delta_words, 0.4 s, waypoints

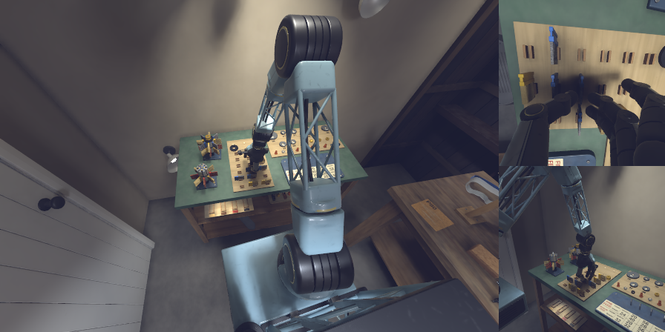R 19 839 662, -14 99 7, -17 -9 98, 17, tips 0 -19 176, 30 79 178, 0 21 178, -30 19 178. Camera 904, 0 79 62, 100 0 0

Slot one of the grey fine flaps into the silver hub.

R down 13 tipaway 0 close 1t500500500i500500500m500500500r500500500
